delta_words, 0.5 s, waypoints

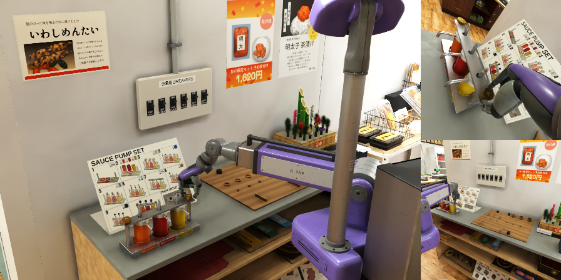R -89 783 1441, 1 100 0, -98 1 19, 14, tips 16 23 122, 15 72 123, 6 34 83, -9 30 75, -18 31 67. Base. Camera 925, 0 36 93, 100 0 0

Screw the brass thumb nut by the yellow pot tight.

R left 1 up 1 away 1 tipnear 1 ccw 34 tipleft 1 open 1t500500500i500500500m500502504r500501502l500501504 B500500500
